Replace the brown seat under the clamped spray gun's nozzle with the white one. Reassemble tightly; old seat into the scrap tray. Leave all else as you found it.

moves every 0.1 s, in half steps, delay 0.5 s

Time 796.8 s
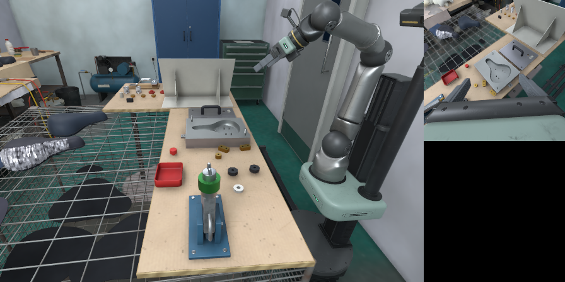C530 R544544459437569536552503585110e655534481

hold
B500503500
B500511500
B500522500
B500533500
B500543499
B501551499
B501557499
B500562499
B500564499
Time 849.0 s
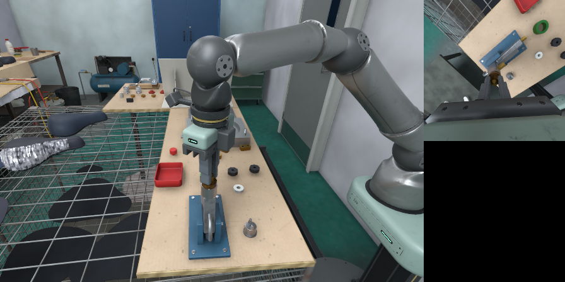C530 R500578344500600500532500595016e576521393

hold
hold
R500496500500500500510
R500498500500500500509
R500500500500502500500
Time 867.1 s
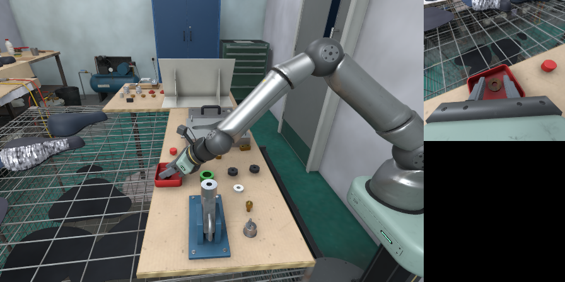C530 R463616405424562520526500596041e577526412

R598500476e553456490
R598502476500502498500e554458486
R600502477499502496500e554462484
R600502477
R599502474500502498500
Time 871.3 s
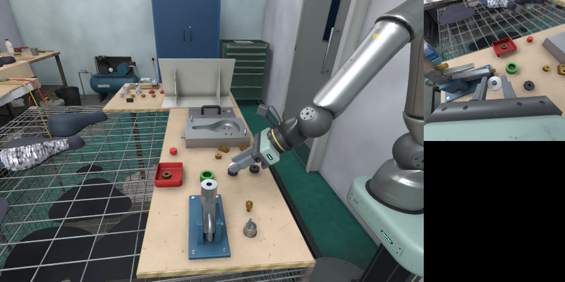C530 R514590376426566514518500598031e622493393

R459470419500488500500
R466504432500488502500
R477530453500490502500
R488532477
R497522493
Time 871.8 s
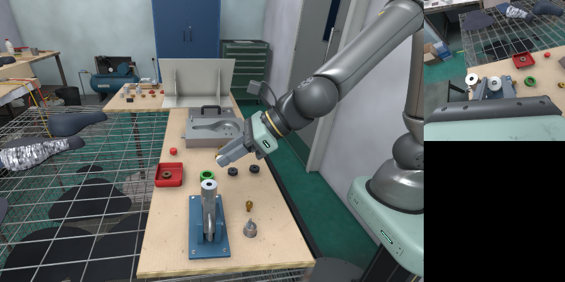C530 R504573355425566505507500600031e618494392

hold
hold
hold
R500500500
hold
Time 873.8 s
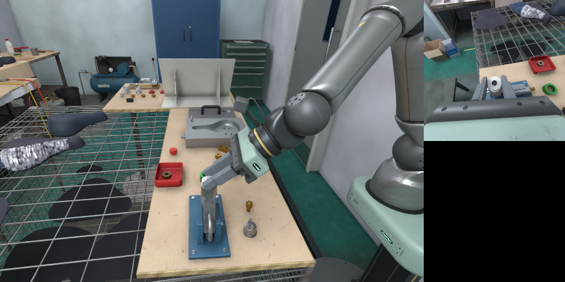C530 R498579344424566500501500600036e607499392

R526466523494510476500e520492524
R545490539492512470500e525492529
R554512547490514467500
R556530546490514467491
R552546545492516468500
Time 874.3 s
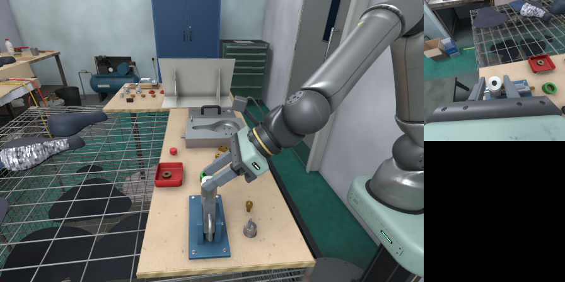C530 R499576344427568501503501600041e609498392

R551558542492516466500
R548564538492516466500
R546564537494518466500
R543564533494518468500
R537568530494516468500
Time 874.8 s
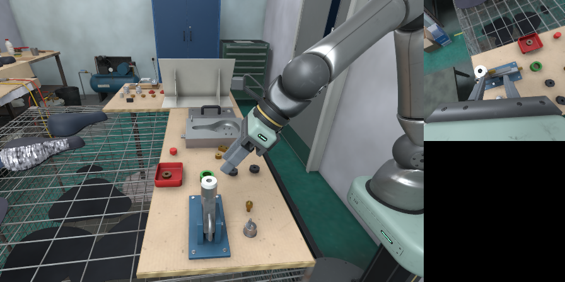C530 R511577356449586503516507598032e614496399

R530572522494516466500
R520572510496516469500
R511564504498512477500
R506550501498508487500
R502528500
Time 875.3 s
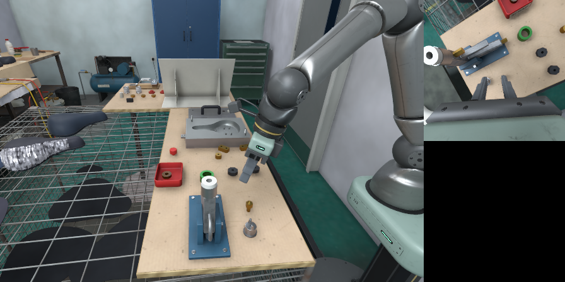C530 R524595365478598502534506594032e607501407

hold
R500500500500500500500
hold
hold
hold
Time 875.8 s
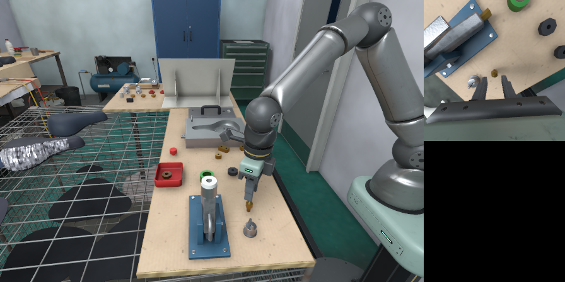C530 R528612368500600500545500589032e595509410

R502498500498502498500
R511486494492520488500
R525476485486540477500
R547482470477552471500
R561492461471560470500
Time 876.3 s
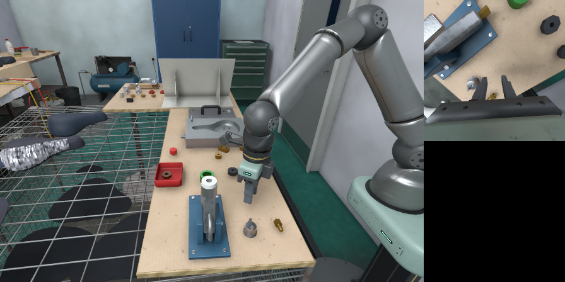C530 R528612368500600500545500589032e595509410

R561500461467562471500
R552508461466560475500e520504545
R537520468465556481500
R523530476464552487500
R509534485471542492500
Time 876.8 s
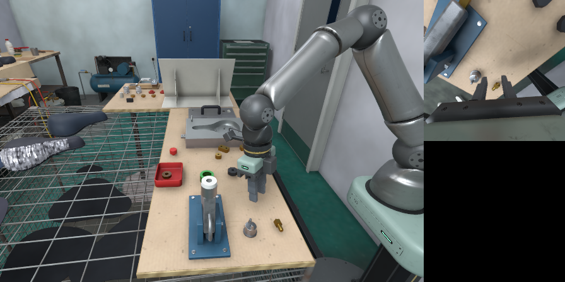C530 R536608363515598484571501570032e597508414

R501532494483528495500
R501520496492512498500
R500506500496504499500
hold
hold
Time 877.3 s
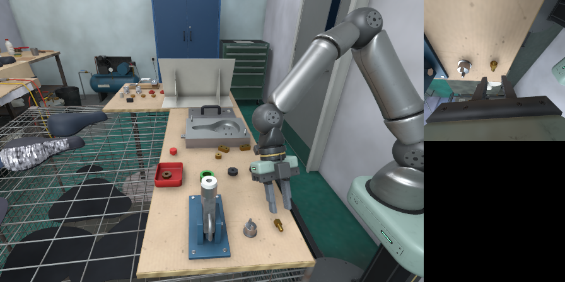C530 R547613354513583446597500524032e600512428

R500518500502498502500
R498532502
R498532502
R500522502
R500512500
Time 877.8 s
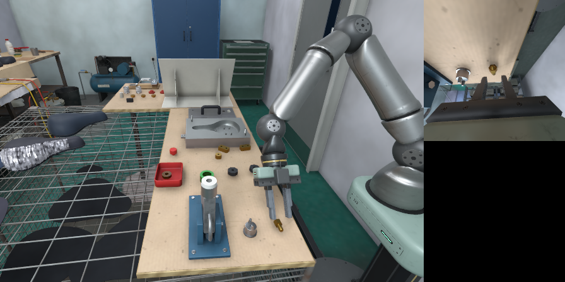C530 R546616354509579440599499515032e599514431

hold
hold
hold
R500500500500500500479
hold
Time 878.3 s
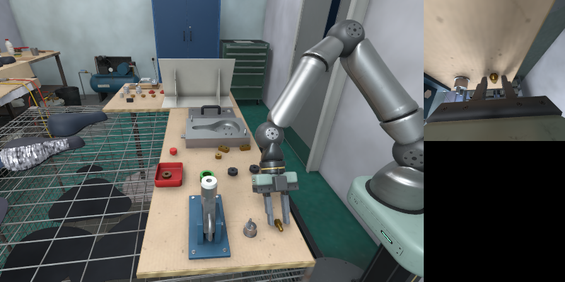C530 R546623354509580440599500516032e595518432

hold
hold
hold
hold
R499494504514500501500
R499488506530500504500
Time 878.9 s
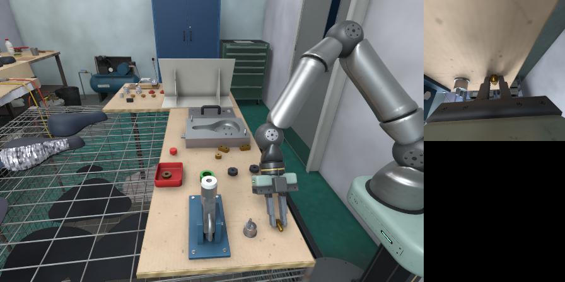C530 R546623354509580440599500516019e595518432

R499486504542498506500
R497490507547498507500
R497490506549500508500
R497492504547500507500
R495492503547500509500
R494494501549500510500
R496494499549500508500
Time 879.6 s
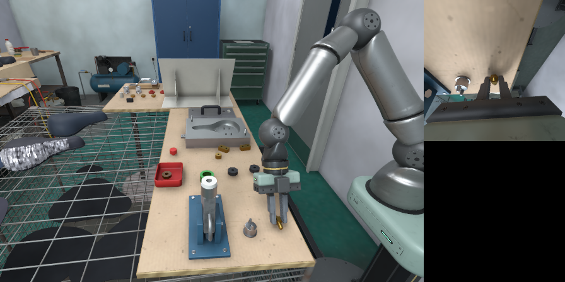C530 R546621355507592461599500516019e600506412

R494496497549500508500
R494496497547500507500
R495496495547500507500
R493496495549500508500
R493496495549500510500
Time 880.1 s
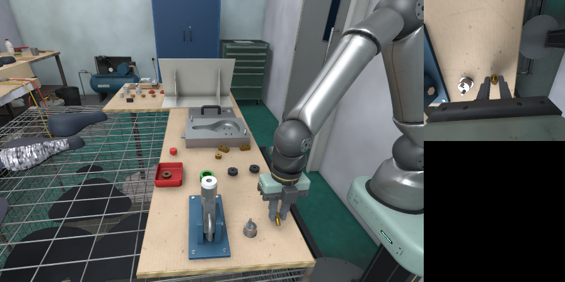C530 R545619356499600506599500516019e602501388

R494500497549500510500
R498502500547500507500
R498506500542500506500
R500506502534500505500
R499504504520500504500
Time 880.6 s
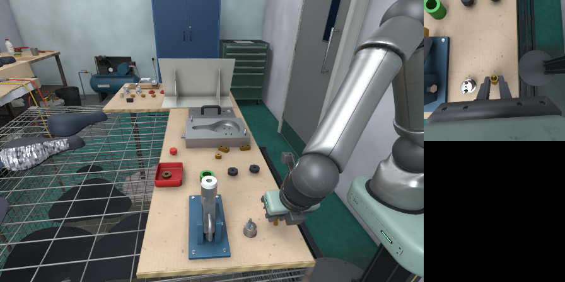C530 R543617355492586550599500516019e595507371

R500502502506500501500
hold
hold
R500508500
R500514500
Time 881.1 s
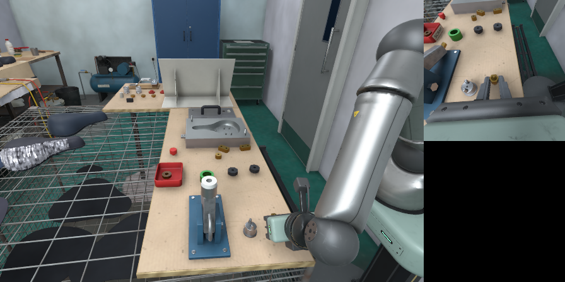C530 R542618355487561578599500516019e588517357

R500510500
hold
R500502500498500500500
hold
R500502500500500500513
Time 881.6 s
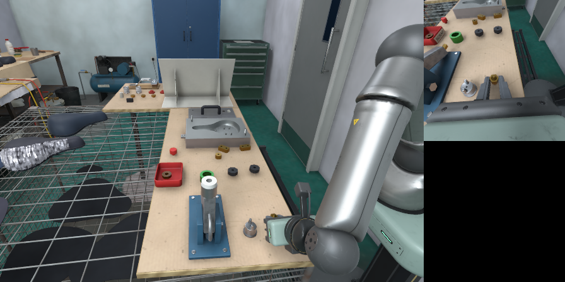C530 R542620355487560579599500516019e587518357

hold
hold
hold
hold
hold
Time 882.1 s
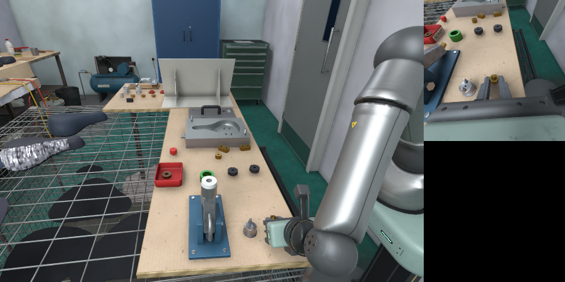C530 R542620355487560579599500516019e587518357

R502498500482510497500
R504498501466520495500
R504498503460524498500
R502500500457522500500
R502498500457524500500
R502498500457524502500
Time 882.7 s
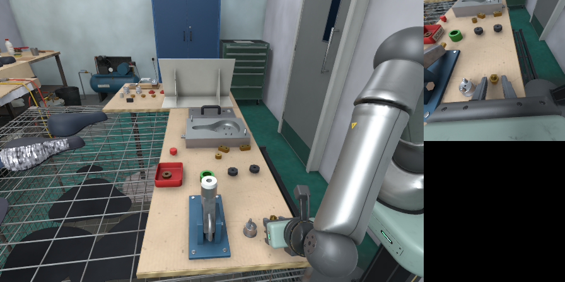C530 R542620355490564576599500513032e588517359

R500500498456524504500
R500500498456526506500
R496500497455526510500
R496498497457524512500
R498498500464520509500
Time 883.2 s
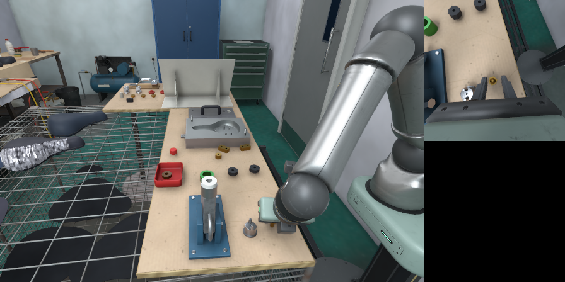C530 R543620355504589545600500490032e592509374

R496500499474516507500
R498500500487510506500
hold
R500500500498500500500
hold
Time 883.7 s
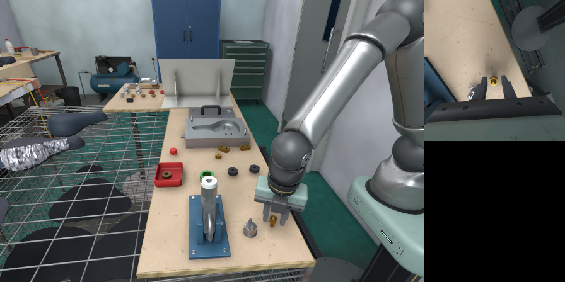C530 R542620355502600506595500468032e600502387

hold
R500500500500500500469
R500500500
hold
hold
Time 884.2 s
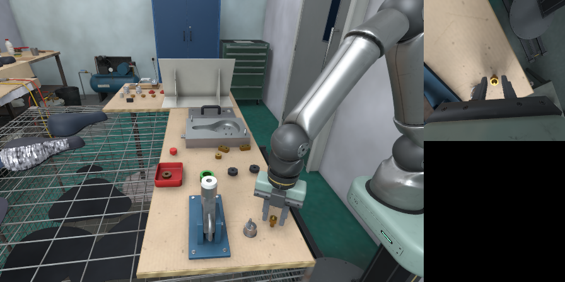C530 R542620355500600499593500463032e601501389

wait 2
R500478500
R500452500500492500500
R496428499500464500500
R486414497500434498500
R473410493502416498500
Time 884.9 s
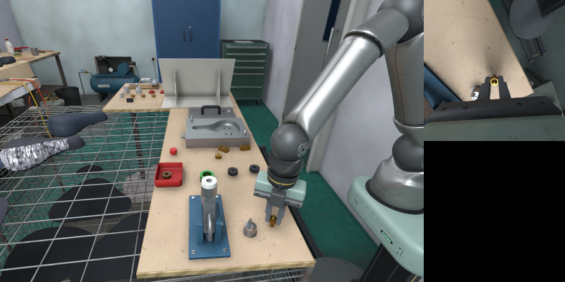C530 R542620355500600499593500463016e601501389

R460412488500410500500
R448418486500410500500e478510520
R441422487500412500500
R436426485500414500500
R436426483500414500500
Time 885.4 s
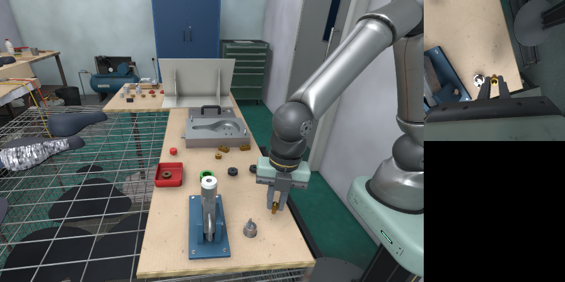C530 R540602354500600500600500498016e609498391

R434428483500412500500
R430432482500410500500
R421450478500408500500
R417472476498410500500
R432506481500422500500
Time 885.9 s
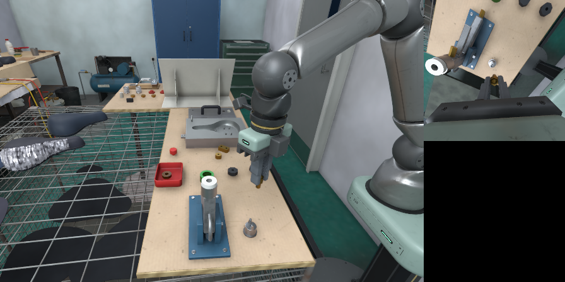C530 R525580351501600501568499574016e599503395

R457534490500440502500
R481534494500466502500
R494524499
R500512498500498500500
hold
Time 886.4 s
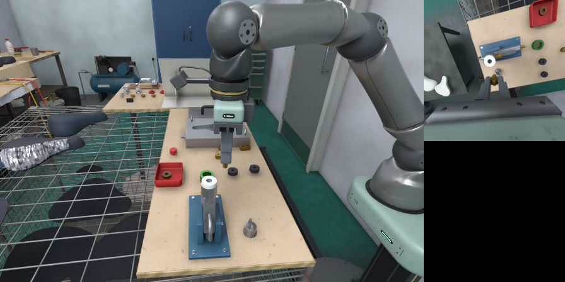C530 R504566345501600500489500599016e579518391

hold
hold
hold
hold
hold
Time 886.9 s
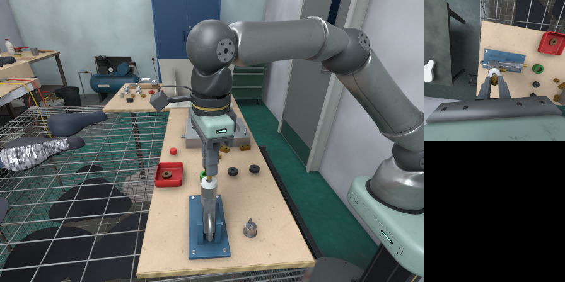C530 R500573344500600501468500595016e577521392

hold
R500502500498500498500
R500506500
R500508502
R500510500500502500500
R500510500
R500512500
R500510500
R500510500
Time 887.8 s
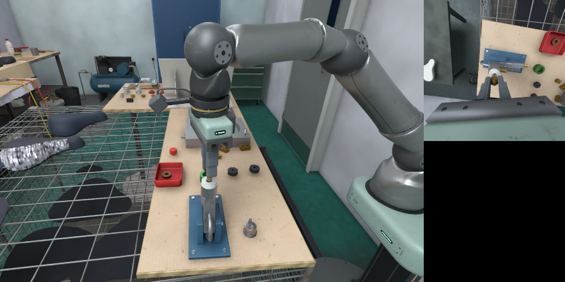C530 R500574344502600500468501595016e576521392

R500510500
R500510500
hold
hold
R500504500500546500500
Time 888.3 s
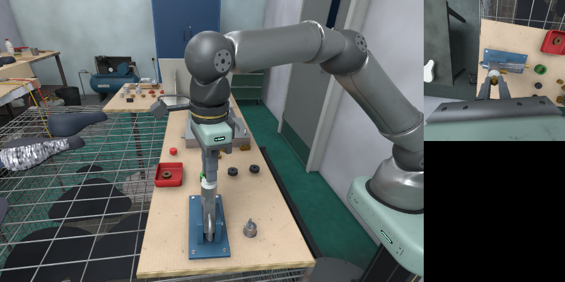C530 R500577344502600500469501595016e576522393

R500504500502592500500
R500502500502606498500
R500502500502608498500
R500502500502608498500e507494487
R500502500502608498500
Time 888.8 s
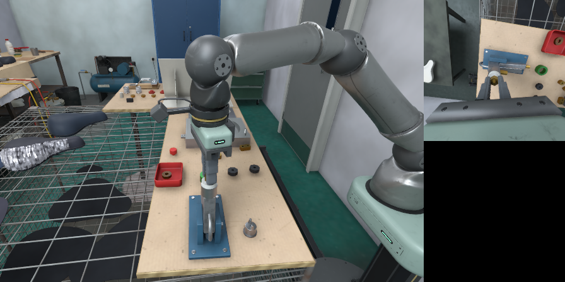C530 R500578344501600500482501598016e576521392

R500502502502608498500
R502502502502608498500
R502502502503606496500
R502502500503602496500
R502502500503576496500
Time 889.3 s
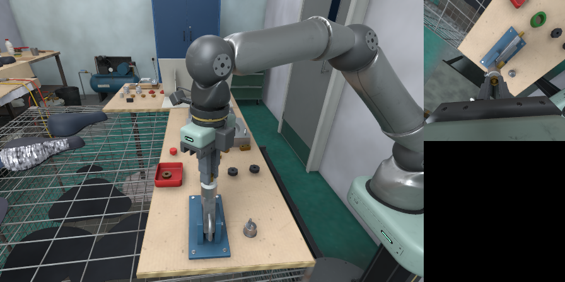C530 R500578344501600499575500566016e579518388

R502502502503550496500
R502502502503538496500
R502502502503534496500
R502502500502534498500
R502502500500540498500
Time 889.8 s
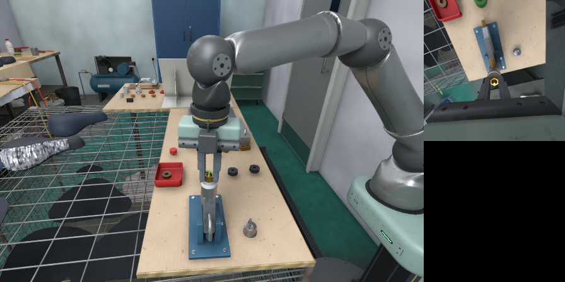C530 R500578344500600499598500480016e582516383

R502502500502566498500
R502500502503592496500
R502500500503604496500
R502500500503606496500
R502500500500608498500
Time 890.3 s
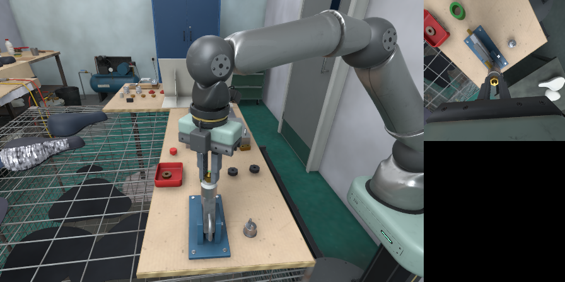C530 R500578344500600499584499446016e583515381

R502500500500608498500
R502500500502608498500
R502500500502606498500
R502500500502606498500
R502500500503608496500e500502488
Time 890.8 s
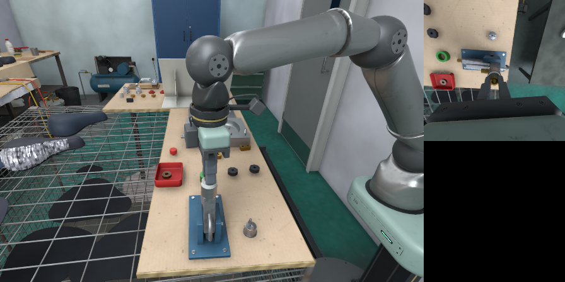C530 R500578344501600499503499400016e585514376

R502500500503608496500
R502500500502606498500
R502500500502606498500
R502498500502606498500
R502498500502608498500
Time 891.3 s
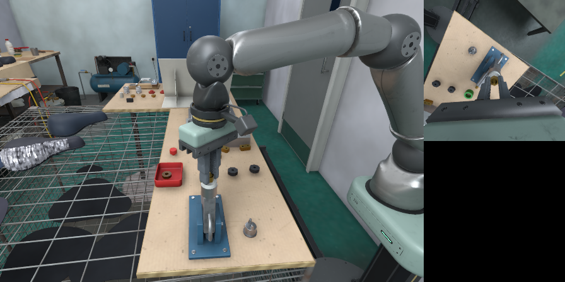C530 R500578344501600499416500446016e586514372

R500498500503608496500
R500498500503606496500
R500498500502598498500
R500498500500562498500
hold
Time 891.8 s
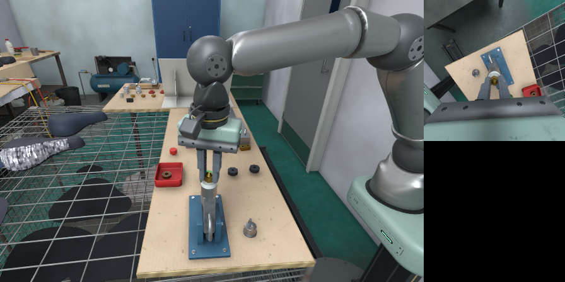C530 R500578344500600499410500544016e588513367

hold
hold
R500500500500500500500
hold
hold
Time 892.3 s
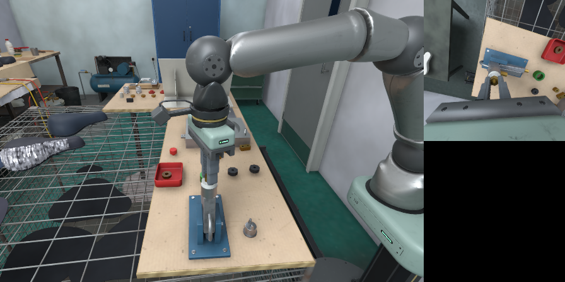C530 R500578344501600499458501591016e588514363

hold
R500500500500500500510
R500500500500500500509
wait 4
R500500500500456500500
R500498500500412500500
R500498502500400500500
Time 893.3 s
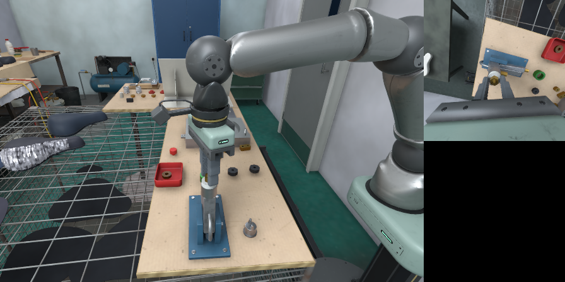C530 R500578344501600499458501591025e588514363

R500500500498398500500
R500500500498398500500
R500500500498398500500
R502500500498398500500
R500500500498398502500
R500500500498398502500
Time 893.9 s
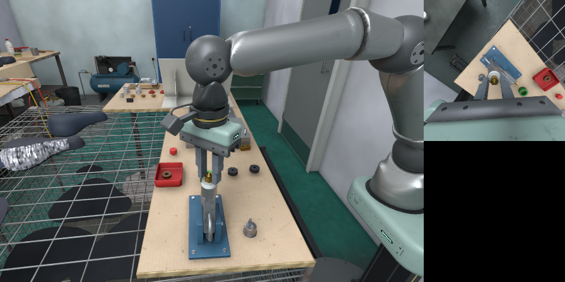C530 R500578344501600500409501541025e587514366

R500500500500398500500
R500500500500398500500
R500500500498398500500
R500500500498398500500
R500500500498398500500
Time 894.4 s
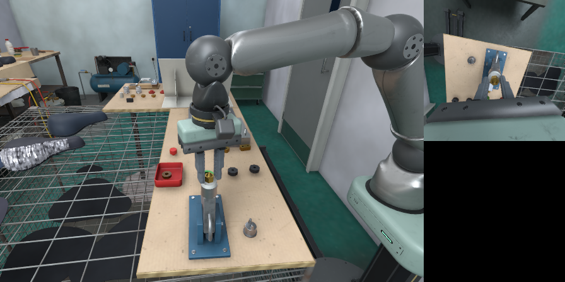C530 R500578344501600499415500447025e586514371

R500500500498398500500
R500500500498398502500
R500500500500398502500
R500500500500398500500
R500502500498396500500e488508522
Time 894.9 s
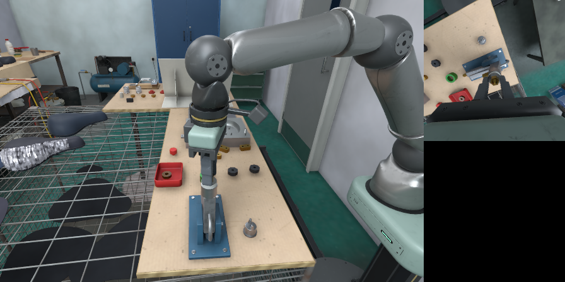C530 R500578344502600499497500400025e584514376

R500502500498398500500
R502498500500398500500
R500500498500398502500
R500500500498398502500
R500500502498398500500
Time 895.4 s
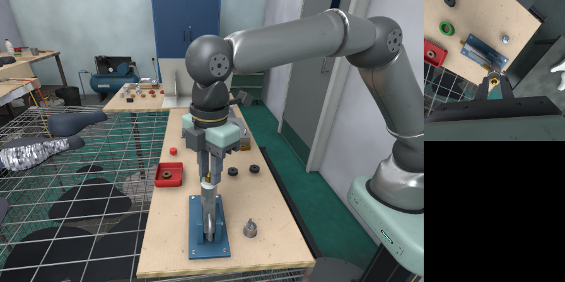C530 R500578344502600499582498442025e582515381

R500500500498398500500
R500500500498398500500
R500500500500398500500
R498502500500398500500
R500500500498398502500e487512524
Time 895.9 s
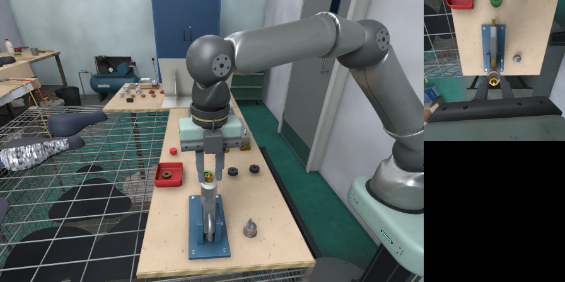C530 R501578344501600500593499536025e580517385

R500500500498398502500
R500500500498398500500
R500500498498406500500
R500500502498442500500
R500500500500480500500
